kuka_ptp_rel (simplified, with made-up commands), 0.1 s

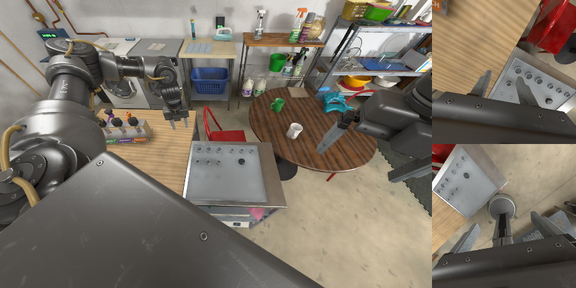R joints 157 15 -125 126 -40 45 -159, 367 -123 1359, 0 0 -100, 0 -100 0, 110. L joints 99 60 -115 100 -72 1 -8, 476 460 1051, 0 0 -100, 68 -73 0, 54. Torso joints 905. Base. Head 30 53. Camera 115 38 1593, 52 30 -80, 50 -87 0

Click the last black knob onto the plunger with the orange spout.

R: PTP_REL {A1 -0.03, A2 0.01, A3 -0.05, A4 -0.04, A5 -0.02, A6 0.00, A7 -0.08}
L: PTP_REL {A1 -1.40, A2 -3.93, A3 0.96, A4 0.15, A5 -0.11, A6 -0.70, A7 3.89}
